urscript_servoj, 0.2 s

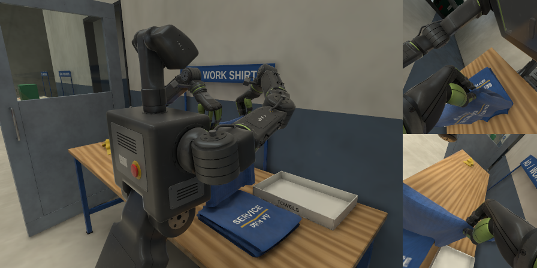R joints 98 -7 -64 40 101 -84 -40, 538 131 393, -1 0 -100, 0 100 0, 3, tips 15 29 124, 21 48 125, 4 47 125, -12 47 122, -28 49 109. L joints 88 51 -51 126 116 -83 -5, 307 108 393, 1 -1 -100, -5 100 -1, 3, tips 14 -33 125, 22 -51 126, 2 -50 125, -13 -48 122, -27 -49 109. Torso joints 472. Base. Camera -294 -583 619, 61 75 -26, 77 -64 -3
servoj([1.7175, -0.1271, -1.1245, 0.7011, 1.7642, -1.4660, -0.6968]) # right
rq_move(246) # right
set_thumb([0.015, 0.029, 0.124]) # right
set_index([0.021, 0.048, 0.125]) # right
set_middle([0.004, 0.047, 0.125]) # right
set_ring([-0.012, 0.047, 0.122]) # right
set_little([-0.028, 0.049, 0.109]) # right
servoj([1.5295, 0.8843, -0.8839, 2.2023, 2.0203, -1.4530, -0.0945]) # left
rq_move(248) # left
set_thumb([0.014, -0.033, 0.125]) # left
set_index([0.022, -0.051, 0.126]) # left
set_middle([0.002, -0.050, 0.125]) # left
set_ring([-0.013, -0.048, 0.122]) # left
set_little([-0.027, -0.049, 0.109]) # left
set_torso([0.472])
set_base([0.000, 0.000, 0.0000])

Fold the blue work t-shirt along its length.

servoj([1.7363, -0.1208, -1.1749, 0.6968, 1.8343, -1.4631, -0.6885]) # right
rq_move(255) # right
set_thumb([0.019, 0.065, 0.108]) # right
set_index([0.019, 0.027, 0.115]) # right
set_middle([0.005, 0.037, 0.119]) # right
set_little([-0.027, 0.049, 0.109]) # right
servoj([1.5393, 0.9005, -0.8699, 2.2477, 2.0075, -1.4383, -0.0789]) # left
rq_move(255) # left
set_thumb([0.020, -0.075, 0.104]) # left
set_index([0.018, -0.027, 0.114]) # left
set_middle([0.005, -0.040, 0.120]) # left
set_ring([-0.012, -0.047, 0.121]) # left
set_little([-0.028, -0.049, 0.109]) # left
set_base([0.000, 0.000, -0.0001])
